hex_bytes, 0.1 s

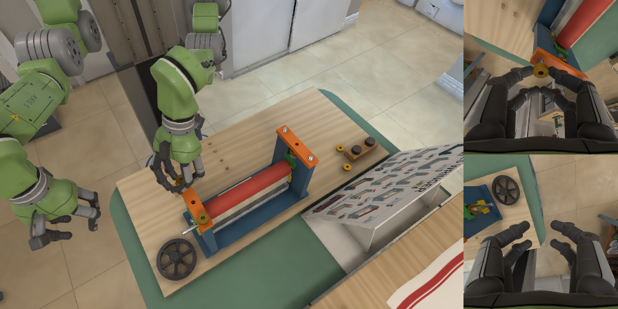R -324 537 196, 0 100 0, -94 1 -33, 33, tips 18 -25 147, 18 24 146, -18 24 147, -18 -24 146. L -137 550 289, -17 94 -31, 88 0 -48, 20, tips 18 17 146, 18 -18 146, -18 -8 143, -18 7 143. Base. Camera 800, -2 83 55, 100 3 0

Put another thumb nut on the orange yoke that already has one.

800800800800800800BE180080080080080080080080080080080080080D7FD828800800800F60800800800800800800800800800800800800800800800
